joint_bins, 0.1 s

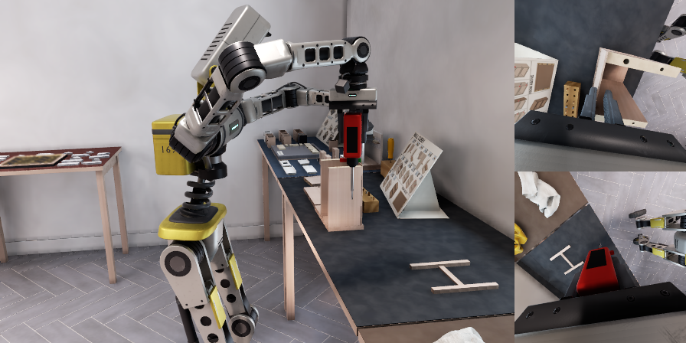R joints 139 34 -124 85 -51 92 134, 460 -201 1221, 1 0 -100, -100 8 -1, 42. L joints 106 55 -106 90 99 -88 -42, 480 315 1046, -1 1 -100, -97 -25 1, 14. Torso joints 463. Base. Camera 439 -1331 1432, -19 95 -25, 98 18 -3

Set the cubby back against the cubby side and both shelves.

128 128 128 127 128 129 128 74 137 126 121 127 134 127 127 33 127 128 128 128
